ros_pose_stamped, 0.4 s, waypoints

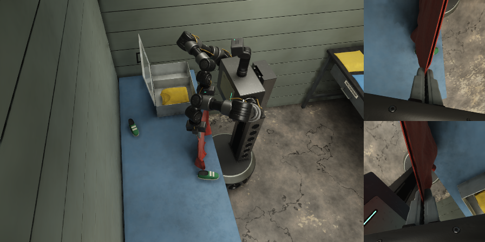R 286 49 399, -18 5 -98, 86 -47 -18, 3. L 427 308 399, -16 9 -98, -86 47 18, 2. Base. Camera 761 1177 1772, -15 -58 -80, -97 25 0
right_pose: {position: {x: 0.2859, y: 0.0491, z: 0.3991}, orientation: {x: -0.855, y: -0.510, z: 0.063, w: 0.069}}
right_gripper: {position: 0.0031}
left_pose: {position: {x: 0.4267, y: 0.3084, z: 0.3989}, orientation: {x: 0.509, y: -0.856, z: -0.078, w: 0.048}}
left_gripper: {position: 0.0025}
base: {forward: 0.0000, left: 0.0000, turn_left: 0.000}

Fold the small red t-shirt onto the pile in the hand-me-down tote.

right_pose: {position: {x: 0.3260, y: 0.0280, z: 0.3572}, orientation: {x: -0.857, y: -0.510, z: 0.061, w: 0.041}}
right_gripper: {position: 0.0057}
left_pose: {position: {x: 0.4661, y: 0.2869, z: 0.3571}, orientation: {x: 0.511, y: -0.857, z: -0.058, w: 0.034}}
left_gripper: {position: 0.0000}
